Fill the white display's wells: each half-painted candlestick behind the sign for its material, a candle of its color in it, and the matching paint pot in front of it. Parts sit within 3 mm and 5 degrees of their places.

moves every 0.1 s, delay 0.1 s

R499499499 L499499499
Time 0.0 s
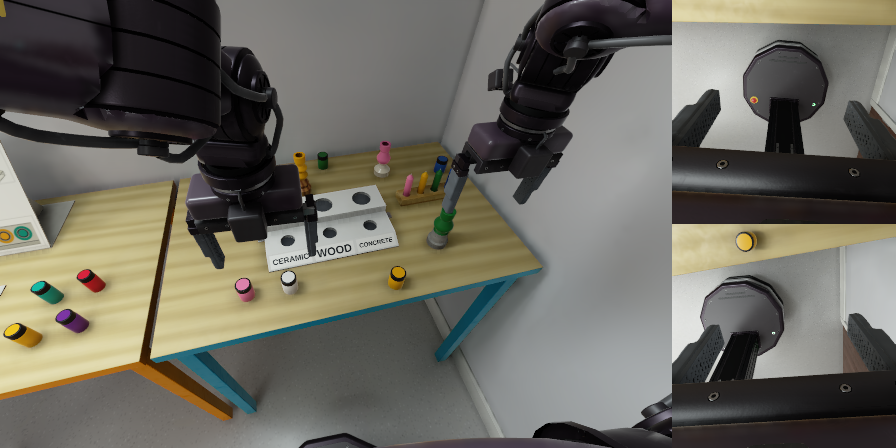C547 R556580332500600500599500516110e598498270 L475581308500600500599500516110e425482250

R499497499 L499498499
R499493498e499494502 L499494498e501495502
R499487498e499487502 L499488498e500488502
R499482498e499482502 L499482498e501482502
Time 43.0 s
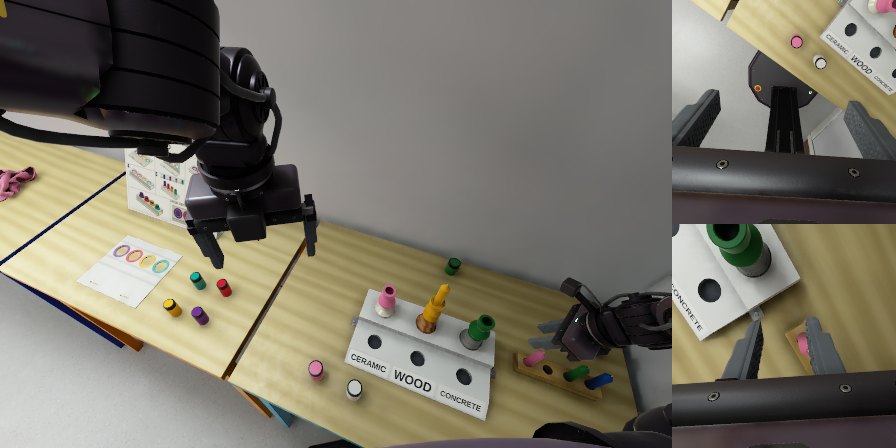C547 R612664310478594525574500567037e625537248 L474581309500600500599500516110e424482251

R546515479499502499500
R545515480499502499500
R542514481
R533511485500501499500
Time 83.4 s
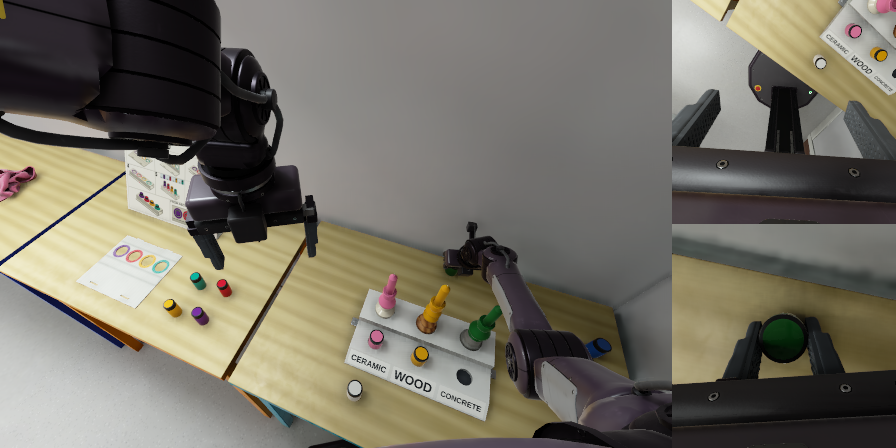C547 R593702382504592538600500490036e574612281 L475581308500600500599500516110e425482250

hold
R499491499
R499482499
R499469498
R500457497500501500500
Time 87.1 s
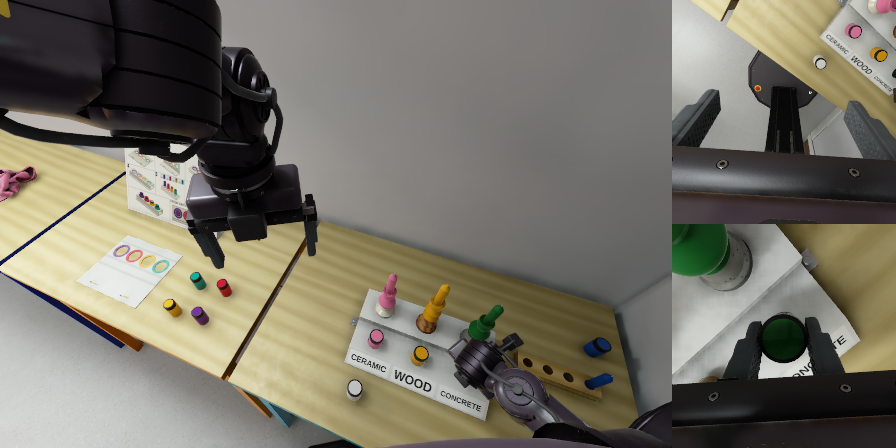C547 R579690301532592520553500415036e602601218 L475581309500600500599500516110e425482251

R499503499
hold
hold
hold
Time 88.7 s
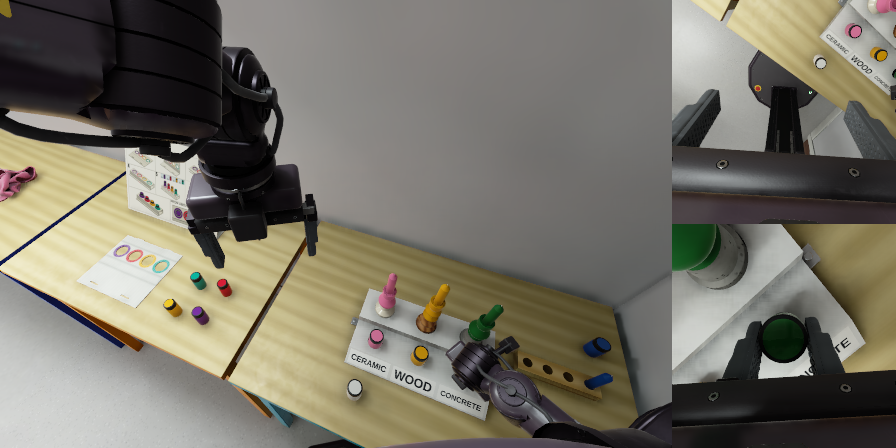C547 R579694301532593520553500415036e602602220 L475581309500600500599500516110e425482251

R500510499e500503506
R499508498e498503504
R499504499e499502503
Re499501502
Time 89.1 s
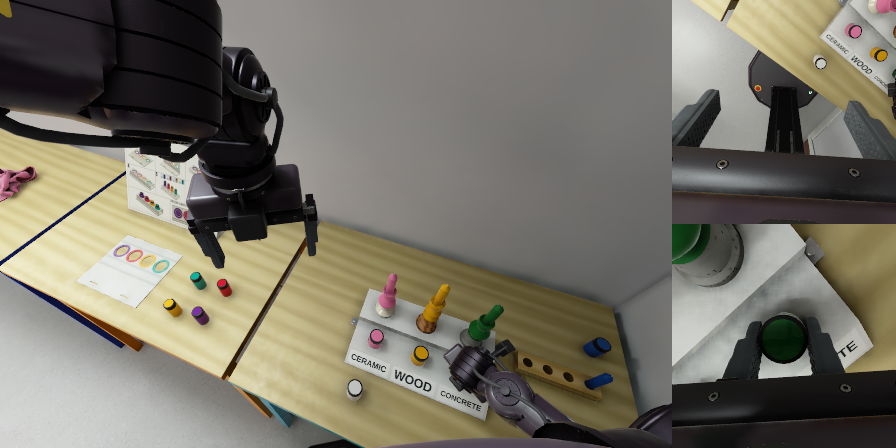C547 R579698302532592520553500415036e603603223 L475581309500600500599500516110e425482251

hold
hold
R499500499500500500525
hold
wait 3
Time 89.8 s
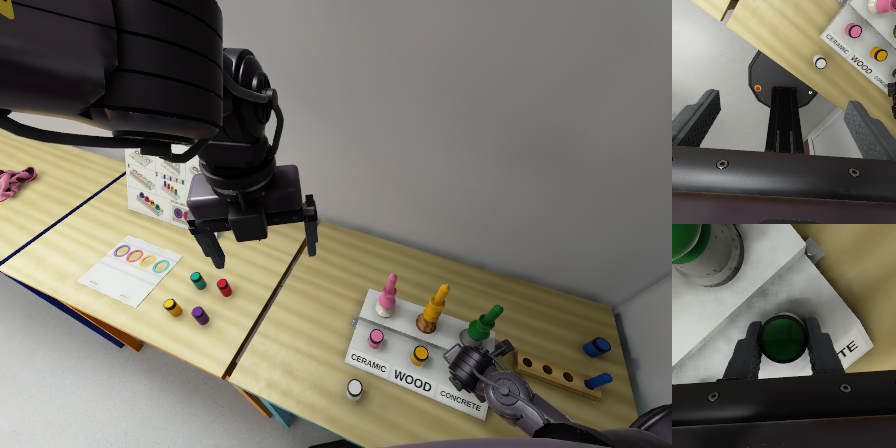C547 R579698302532592520553500415036e602603223 L475581309500600500599500516110e425482251

hold
hold
hold
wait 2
R498494498
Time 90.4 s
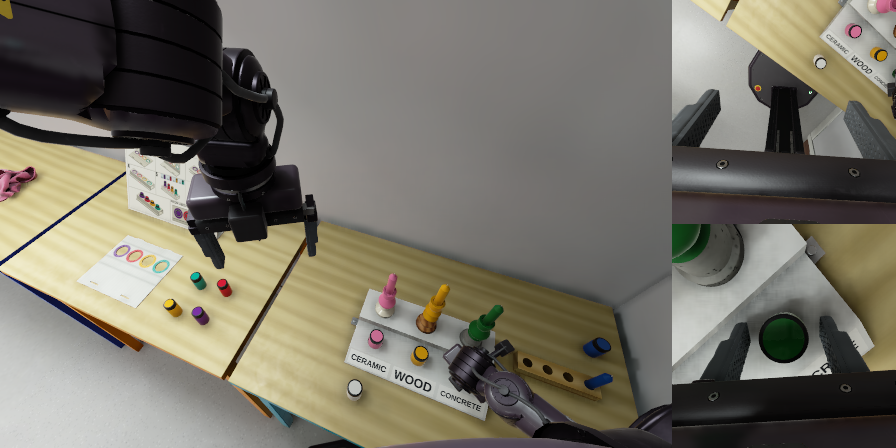C547 R579698302532593520553500415061e602603223 L475581309500600500599500516110e425482251

R496488496
R491480494500502500500
R485473491500505500540
R475472487499509502540
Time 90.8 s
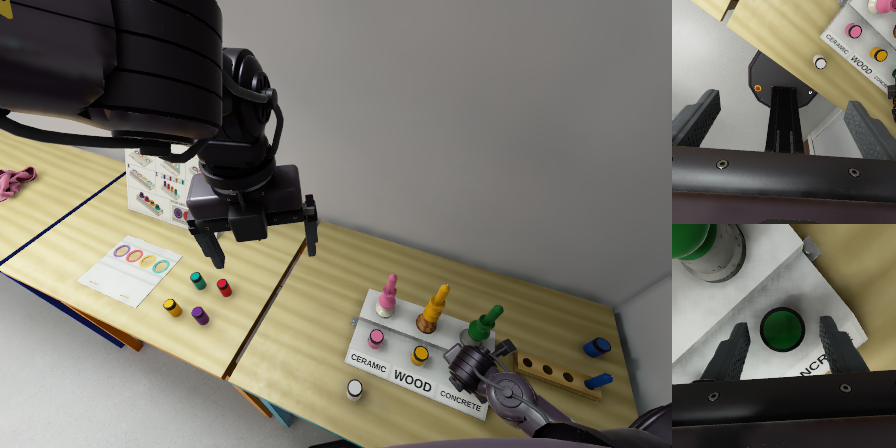C547 R577694300532593520552500414061e603602221 L475581309500600500599500516110e425482251

R467475484498512504540
R462478482498510504540
R459481481498505504540
R462484482498499504532
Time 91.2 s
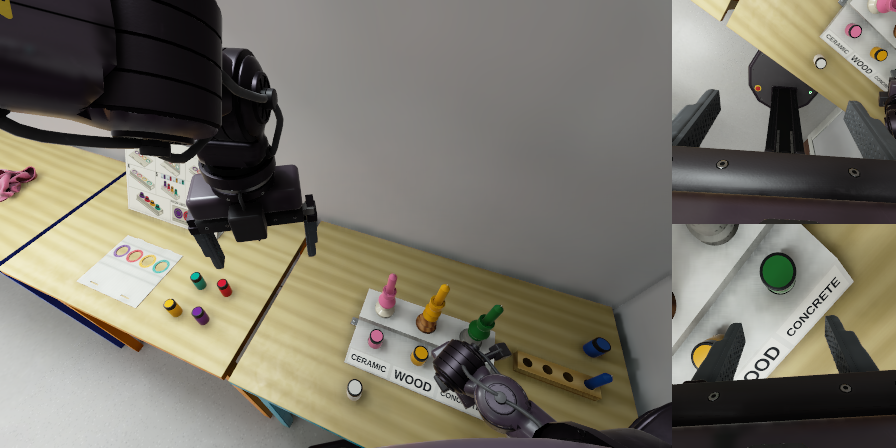C547 R564682294530594513539500408077e600603219 L475581309500600500599500516110e425482251

R466486484498496503500
R474489487499497502500
R481491491500498502500
R487494494
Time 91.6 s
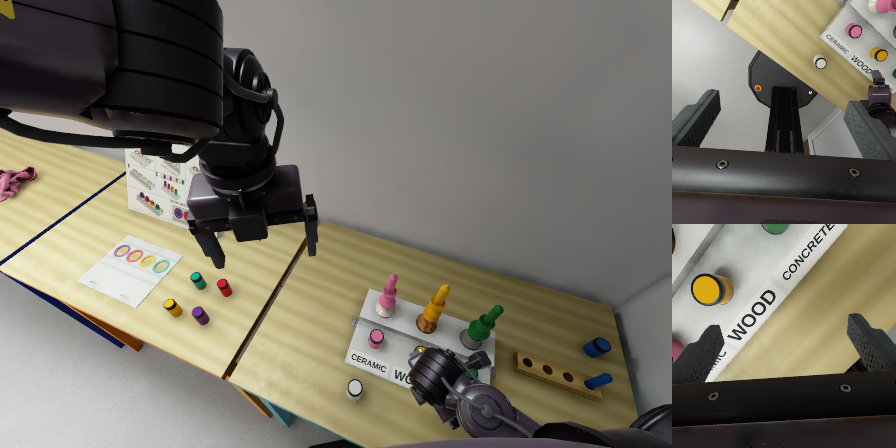C547 R550676288526596511541500409109e602603224 L475581309500600500599500516110e425482251

R492497496
hold
R499499498
hold
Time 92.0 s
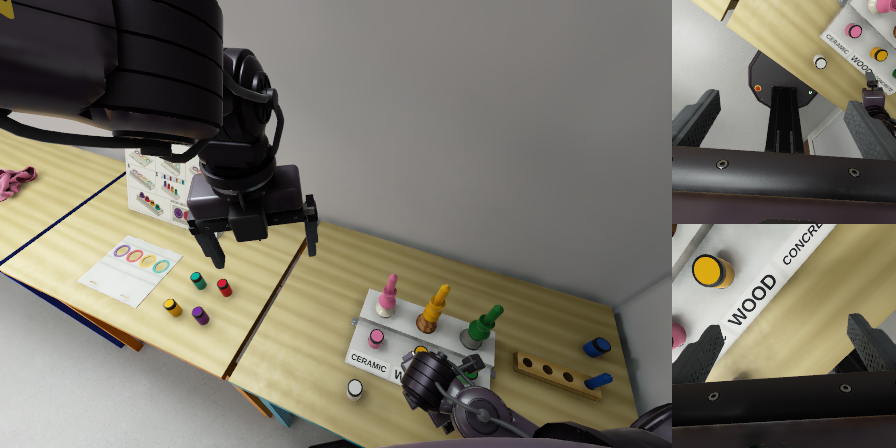C547 R546675286524596512542500409109e603604226 L475581309500600500599500516110e425482251

hold
hold
hold
hold
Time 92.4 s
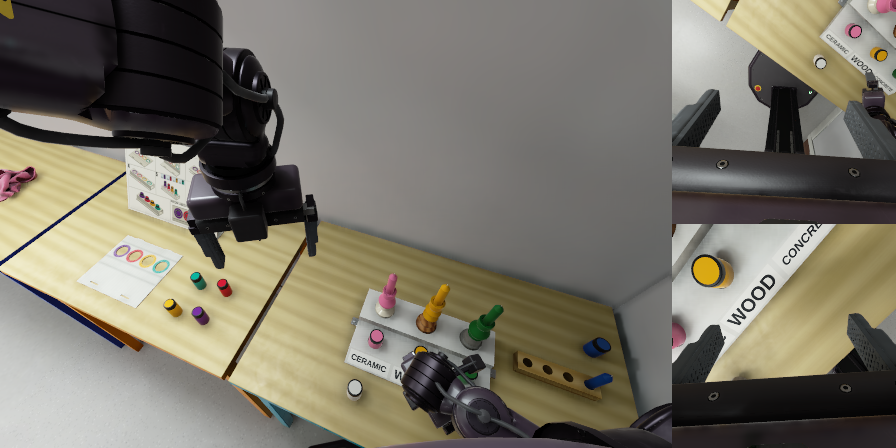C547 R546675286524596512542500409109e603603226 L475581309500600500599500516110e425482251

hold
hold
hold
hold
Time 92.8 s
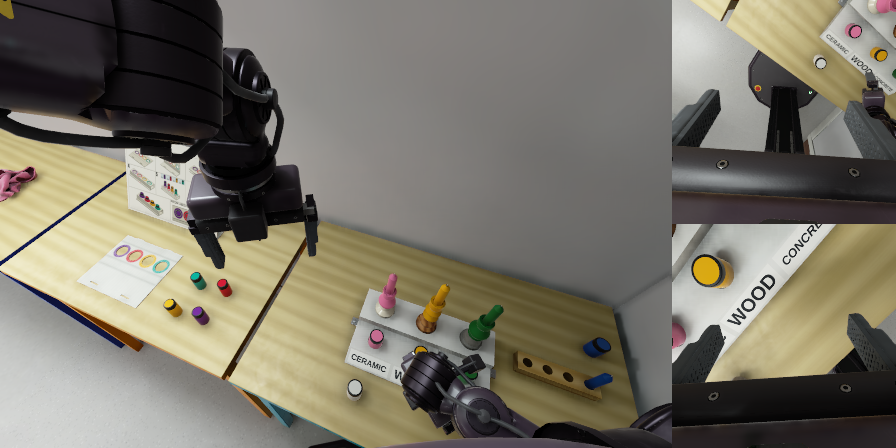C547 R546675286524596512542500409109e603603226 L475581309500600500599500516110e425482251

done
